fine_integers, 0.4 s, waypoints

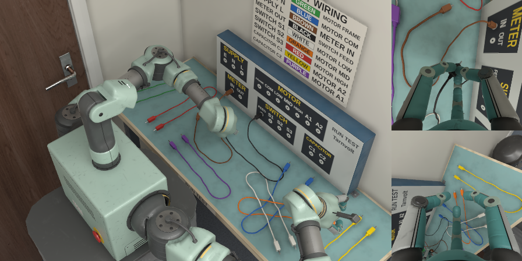R 487 -369 199, 64 -5 -76, -76 7 -64, 30, tips 0 -22 146, 20 11 147, -20 11 147. L 533 145 93, 46 41 -79, 59 52 61, 2, tips 0 5 141, 11 -3 144, -11 -3 144. Base. Camera -261 -752 1411, 40 54 -75, 78 -62 -3
48658,-36913,19945,-17409,19024,-6896,2954,0,-2216,14626,1998,1140,14687,-2012,1145,14695,53349,14545,9257,11296,25040,8558,248,0,480,14139,1147,-324,14408,-1053,-316,14414,0,0,0

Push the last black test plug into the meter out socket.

48688,-36927,19919,-17422,19033,-6907,2960,0,-2167,14595,1960,1129,14631,-2000,1147,14700,56792,21091,8702,15773,19267,8291,2574,0,-821,13339,-2553,976,11108,2547,984,11114,6,-33,1
